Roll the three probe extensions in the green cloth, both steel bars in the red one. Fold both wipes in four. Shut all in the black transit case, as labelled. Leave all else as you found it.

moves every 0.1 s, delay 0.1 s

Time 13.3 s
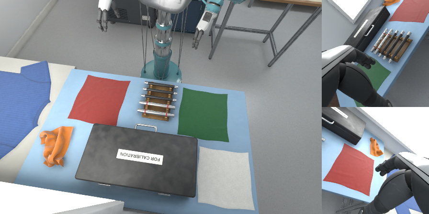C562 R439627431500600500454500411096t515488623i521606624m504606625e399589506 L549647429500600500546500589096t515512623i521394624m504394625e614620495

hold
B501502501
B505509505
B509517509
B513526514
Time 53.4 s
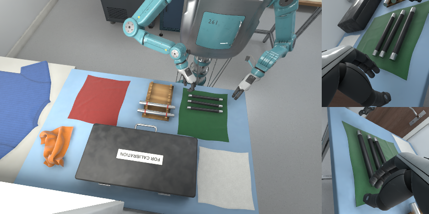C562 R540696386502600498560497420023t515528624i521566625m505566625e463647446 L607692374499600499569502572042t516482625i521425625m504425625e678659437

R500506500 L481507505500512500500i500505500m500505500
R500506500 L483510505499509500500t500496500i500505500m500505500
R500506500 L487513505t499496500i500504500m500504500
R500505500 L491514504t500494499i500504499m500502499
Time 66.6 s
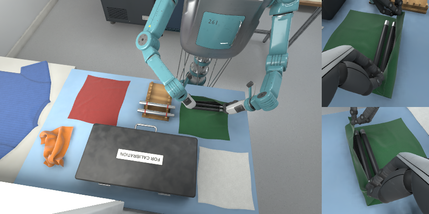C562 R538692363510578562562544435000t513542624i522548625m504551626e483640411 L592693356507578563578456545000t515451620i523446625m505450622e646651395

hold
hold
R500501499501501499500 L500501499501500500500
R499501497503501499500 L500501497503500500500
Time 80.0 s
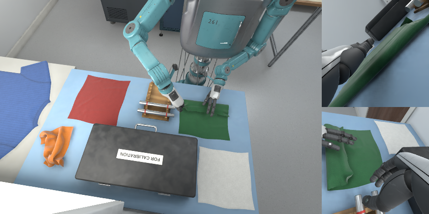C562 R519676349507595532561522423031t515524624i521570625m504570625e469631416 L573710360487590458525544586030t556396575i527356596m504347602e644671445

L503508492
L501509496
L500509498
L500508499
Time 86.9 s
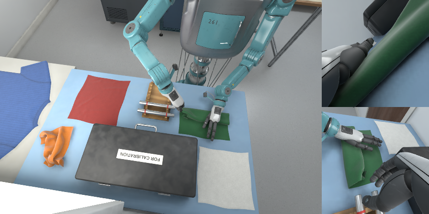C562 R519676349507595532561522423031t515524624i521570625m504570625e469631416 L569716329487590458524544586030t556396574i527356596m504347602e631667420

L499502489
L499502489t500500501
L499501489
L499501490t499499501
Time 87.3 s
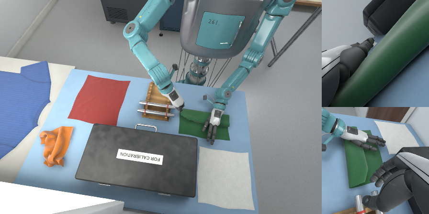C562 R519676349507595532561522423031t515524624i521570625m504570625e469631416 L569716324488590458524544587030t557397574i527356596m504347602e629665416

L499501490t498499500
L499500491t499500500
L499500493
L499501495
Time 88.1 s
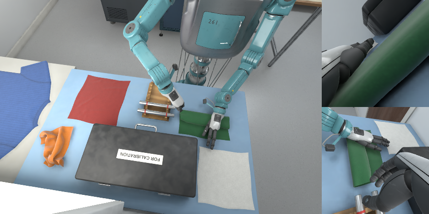C562 R519676349507595532561522423031t515524624i521570625m504570625e469631416 L568716319488590458525544586029t555396575i527356596m504347602e626663413

L500497500
L500494501
L500491502t501500500e509501499
L500488505e511501501
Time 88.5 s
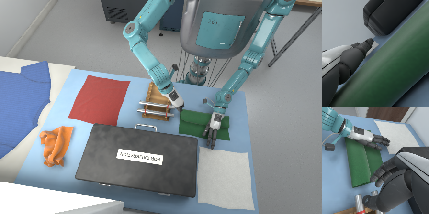C562 R519676349507594532561522423031t515524624i521570625m504570625e469631416 L568714319488590458525544586029t555396575i527356596m504347602e628664413

L501490510
L502494517t499500500
L502499520t501500500
L502500520t501500500
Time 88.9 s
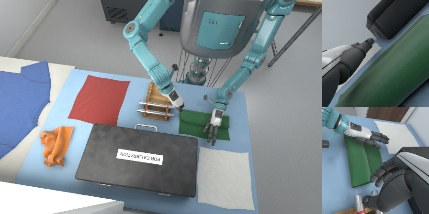C562 R519676349507594532561522423031t515524624i521570625m504570625e469631416 L569711325488590457525544586029t555396575i527356596m504347602e632666417

L501500520
L501500519t499500500
L501500517t501500500
L501501515t499500500
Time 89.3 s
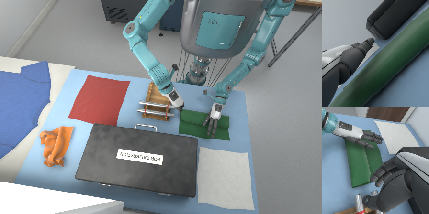C562 R519676349507594532561522423031t515524624i521570625m504570625e469631416 L569711333488590457525544586030t556396574i527356596m504347602e635668424

L501501512
L501500508t499500500
L500500504
hold
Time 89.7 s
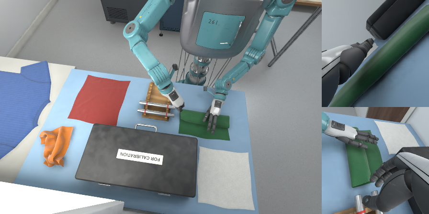C562 R519676349507594532561522423031t515524624i521570625m504570625e469631416 L570711338488590457525544586030t555396574i527356596m504347602e636669427

hold
L500500500
hold
hold
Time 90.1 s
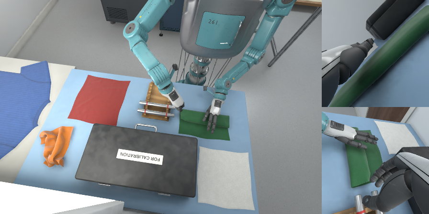C562 R519676349507594532561522423031t515524624i521570625m504570625e469631416 L570711338488590458525544586030t555396574i527356596m504347602e636669427

L500501501
L500502501
L500504502
L500505502
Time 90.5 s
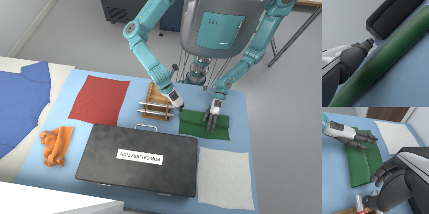C562 R519676349507594532561522423031t515524624i521570625m504570625e469631416 L570711338488590458525544586030t555396574i527356596m504347602e636669427

L500506503
L499507503
L499507503
L500506502
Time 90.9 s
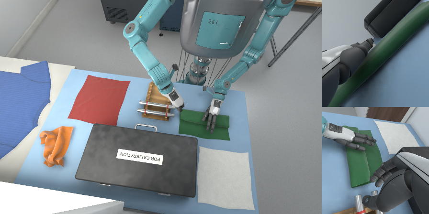C562 R519676349507594532561522423031t515524624i521570625m504570625e469631416 L569714339488590458525544586030t555396574i527356596m504347602e635670429

L501504502
L500503502
hold
hold
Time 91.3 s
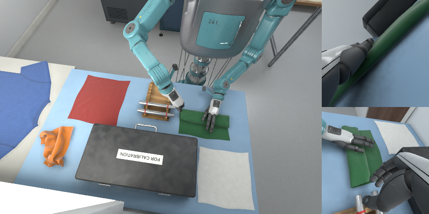C562 R519676349507595532561522423031t515524624i521570625m504570625e469631416 L569715340488590457524544586029t555396574i527356596m504347602e635670430

Lt501500501
hold
hold
hold
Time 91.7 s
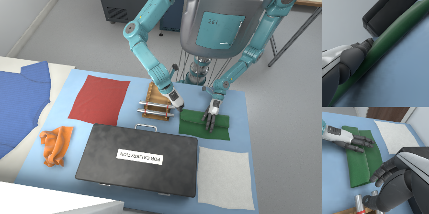C562 R519676349507594532561522423031t515524624i521570625m504570625e469631416 L569715340488590457524544586029t555396574i527356596m504347602e635670430

hold
L501502498t501501501
L500502496
L500501493
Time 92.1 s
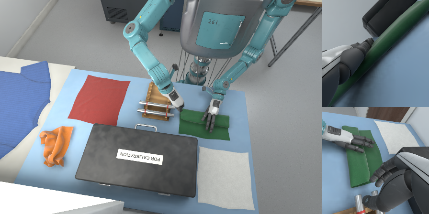C562 R519676349507595532561522423031t515524624i521570625m504570625e469631416 L569715340488590457524544586029t556396574i527356596m504347602e635670429

L500501491
L499502489
L499502488
L499502488
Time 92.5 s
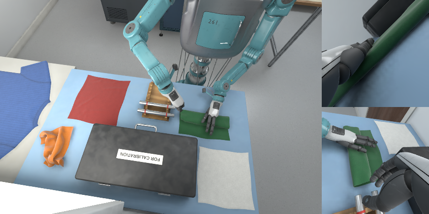C562 R519676349507595532561522423031t515524624i521570625m504570625e469631416 L569715336488590457524544586030t556396575i527356596m504347602e633669426

L499502487e498496487
L499501487
L499501487t499500500
L499501488
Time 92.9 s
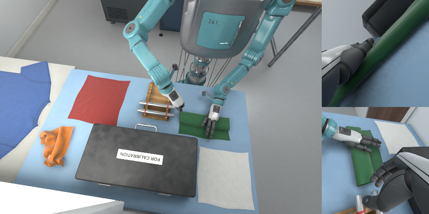C562 R519676349507594532561522423031t515524624i521570625m504570625e469631416 L568715331488590458525544586030t556396575i527356596m504347602e632667421

L499501488
L499502488
L499502487
L499501487
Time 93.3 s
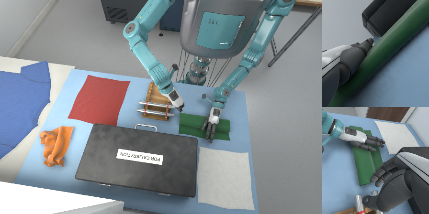C562 R519676349507595532561522423031t515524624i521570625m504570625e469631416 L567715326488590458525544586030t555396574i527356596m504347602e629665417

L499501488t501500500
L499501488
L499501488
L498501489
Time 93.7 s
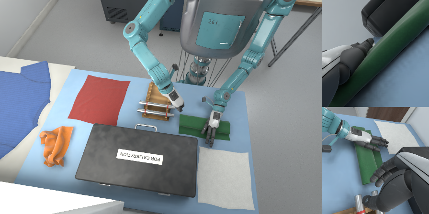C562 R519676349507595532561522423031t515524624i521570625m504570625e469631416 L567715320488590458525544586030t556396574i527356596m504347602e626663413

L499501490
L499501492
L500501495
L500501497t499500500
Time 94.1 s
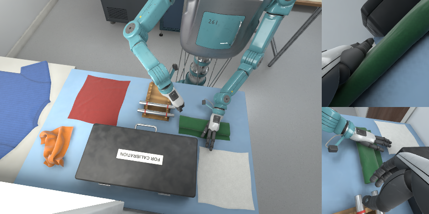C562 R519676349507595532561522423031t515524624i521570625m504570625e469631416 L566715317488590458525544586030t556396574i527356596m504347602e624662410

hold
hold
hold
hold
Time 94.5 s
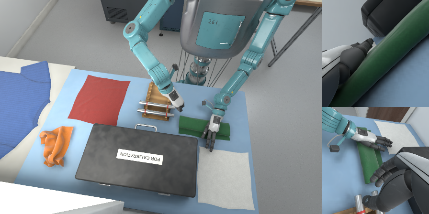C562 R519676349507595532561522423031t515524624i521570625m504570625e469631416 L566715316488590458524544586029t554396574i527356596m504347602e624661410

L500498501t501500500
L500495501t501501500
L500491501
L501488504t501500500
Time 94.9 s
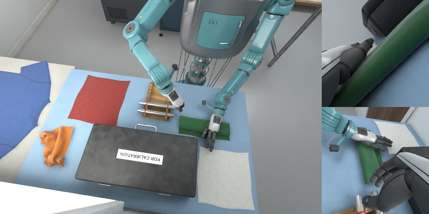C562 R519676349507594532561522423031t515524624i521570625m504570625e469631416 L566714316488590458524544586030t555396574i527356596m504347602e625662410

L501491510t500499500
L502495516
L502498518t499500500
L503499518t501500500
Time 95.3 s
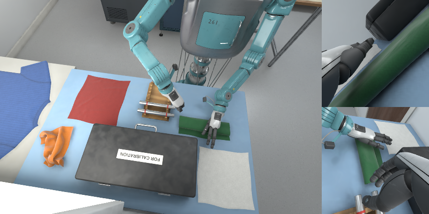C562 R519676349507594532561522423031t515524624i521570625m504570625e469631416 L567711321488590458525544586029t555396574i527356596m504347602e629665415

L502501518t501500500
L502504518e509505512
L502508513t499500500
L501511507t501501500
